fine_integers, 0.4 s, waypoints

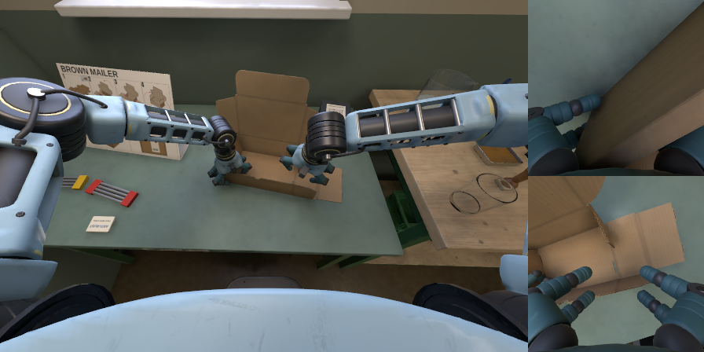R 441 -117 124, 33 -2 -94, -47 -87 -15, 57, tips 19 -36 118, 19 37 119, -19 36 119, -19 -37 119. L 485 113 6, -1 0 -100, 52 -85 0, 32, tips 19 24 109, 19 -24 108, -19 -27 111, -19 24 109. Base. Head 0 57. Camera 124 -1 583, 54 0 -84, 0 -100 0
44052,-11655,12416,-29285,7791,-4984,5661,1858,-3621,11838,1857,3660,11907,-1857,3646,11889,-1857,-3660,11885,48481,11311,592,-30196,-8555,89,3238,1856,2444,10855,1857,-2414,10826,-1857,-2661,11089,-1857,2381,10881,0,0,0,-14,9984

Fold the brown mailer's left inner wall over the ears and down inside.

44008,-11644,12412,-29285,7791,-4992,5681,1858,-3640,11841,1857,3681,11904,-1857,3654,11879,-1857,-3634,11934,48798,12234,644,-31082,-4543,94,3529,1856,2844,11054,1857,-2497,10937,-1857,-2792,11142,-1857,2454,10897,-3,4,2,1,9984
